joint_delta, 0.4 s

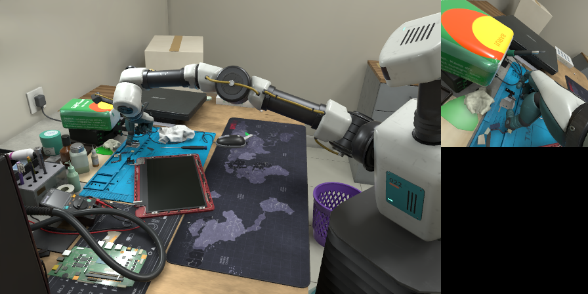R joints -36 129 30 -65 78 -80, 498 -731 24, 8 -11 -99, -68 -73 3, 36, tips 15 12 111, 16 81 112, 6 44 72, -10 41 64, -22 39 57. Torso joints 77. Camera 834 280 560, -49 -73 -47, -84 55 3

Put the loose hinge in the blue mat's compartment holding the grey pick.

R671498760232509763501t500500499i500500500m500500502r500500502l500500502
